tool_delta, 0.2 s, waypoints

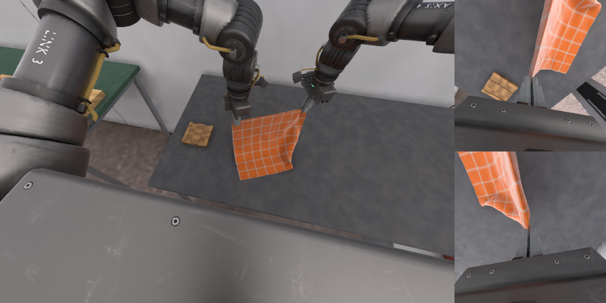R 300 426 439, -1 100 1, -25 -1 97, 2. L 34 426 372, 1 100 0, 24 0 -97, 2. Base. Head 12 60. Camera 1403, 0 87 50, 100 0 0

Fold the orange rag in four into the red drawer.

R495505458500499499498 L502497459499500498498
